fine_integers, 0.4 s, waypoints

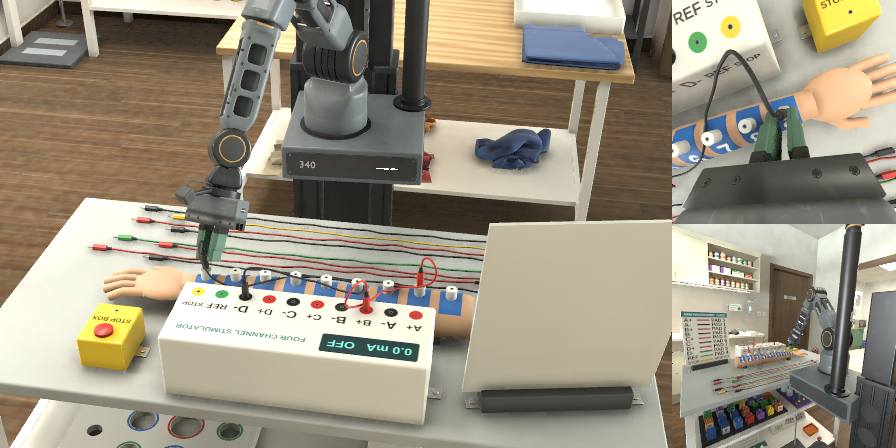R 580 -172 113, 55 -13 -82, -24 -97 -1, 11. Base. Camera 1871 183 1035, -83 -8 -54, -10 99 0
58008,-17173,11346,29152,-3635,9071,1065,0,0,0

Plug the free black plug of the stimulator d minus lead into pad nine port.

57797,-17160,10378,29153,-3661,9159,0,14,0,2
